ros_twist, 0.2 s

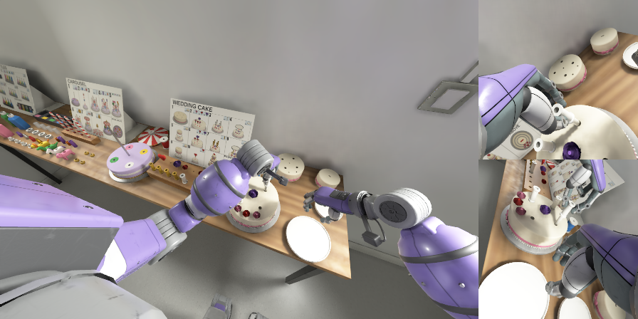R 385 -132 138, 0 0 -100, 50 86 0, 38, tips 15 21 124, 24 73 125, 6 73 125, -10 40 66. L 452 44 157, -1 0 -100, -98 21 1, 13, tips 15 -31 124, 23 -59 125, 6 -59 125, -10 -43 56. Base. Head 20 48. Camera 99 27 636, 63 23 -74, 34 -94 0

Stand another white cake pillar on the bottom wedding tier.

right_twist: {linear: {x: 0.000, y: 0.000, z: 0.000}, angular: {x: 0.00, y: 0.00, z: 0.00}}
right_gripper: {position: 0.038}
right_thumb: {thumb_x: 0.000, thumb_y: 0.000, thumb_z: 0.000}
right_index: {index_x: 0.000, index_y: 0.000, index_z: 0.000}
right_middle: {middle_x: 0.000, middle_y: 0.000, middle_z: 0.000}
right_ring: {ring_x: 0.000, ring_y: 0.000, ring_z: 0.000}
left_twist: {linear: {x: 0.000, y: 0.000, z: -0.019}, angular: {x: 0.00, y: 0.00, z: 0.00}}
left_gripper: {position: 0.000}
left_thumb: {thumb_x: 0.000, thumb_y: 0.000, thumb_z: 0.000}
left_index: {index_x: 0.000, index_y: 0.000, index_z: 0.000}
left_middle: {middle_x: 0.000, middle_y: 0.000, middle_z: 0.000}
left_ring: {ring_x: 0.000, ring_y: 0.000, ring_z: 0.000}
cmd_vel: {linear: {x: 0.000, y: 0.000}, angular: {z: 0.00}}
head: {pan: 0.00, tilt: 0.00}
